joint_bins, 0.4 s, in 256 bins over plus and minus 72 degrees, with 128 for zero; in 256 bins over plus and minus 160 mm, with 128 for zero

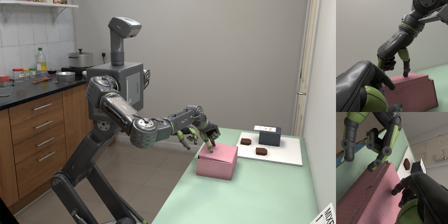R joints 67 33 -78 105 64 -50 -28, 487 -1 104, 43 1 -90, -2 100 1, 41, tips 15 8 125, 15 86 126, 7 43 74, -10 40 66, -21 39 59. L joints -23 8 -21 128 14 -19 12, 384 26 91, 56 -57 -60, -74 -2 -68, 15, tips 15 -26 124, 15 -68 125, 7 -43 74, -10 -40 66, -22 -39 60. Torso joints 417. Base. Camera 703 -1412 662, -28 92 -27, 95 30 2

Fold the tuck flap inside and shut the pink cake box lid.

124 129 127 129 120 132 129 110 128 128 128 128 128 128 128 128 128 128 128 128 128 128 128 128 159 144 133 148 138 139 40 128 128 128 128 128 128 128 128 128 128 128 128 128 128 128 128 128 128 128
